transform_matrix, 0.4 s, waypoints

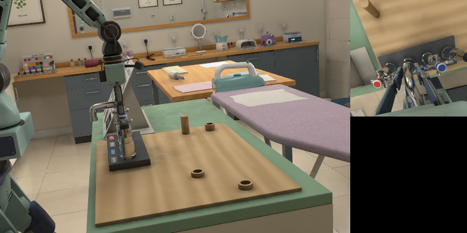R 402 43 117, 1 0 -100, -1 -100 0, 38. Base. Camera 369 -1304 436, 15 96 -24, 98 -18 -10
matrix: 1.000 -0.010 0.008 0.402 -0.010 -1.000 0.001 0.043 0.008 -0.001 -1.000 0.117; gripper: 0.038
base: 0.000 0.000 0.000

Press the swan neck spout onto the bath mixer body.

matrix: 0.996 -0.009 -0.086 0.394 -0.009 -1.000 0.004 0.037 -0.086 -0.003 -0.996 0.211
